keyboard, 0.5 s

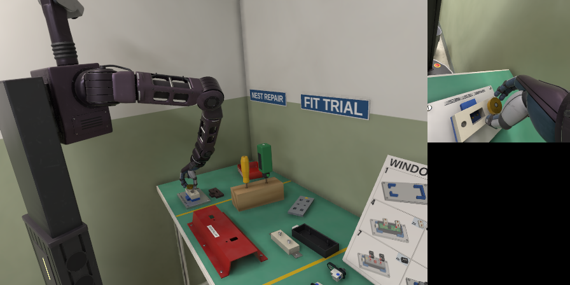R -157 498 1100, 0 100 1, -81 -1 59, 38, tips 13 14 105, 20 65 105, 6 65 105, -8 34 55, -18 33 50. Base. Camera 549, -3 28 96, 99 11 0

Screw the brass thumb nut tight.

> d1 i1 q59
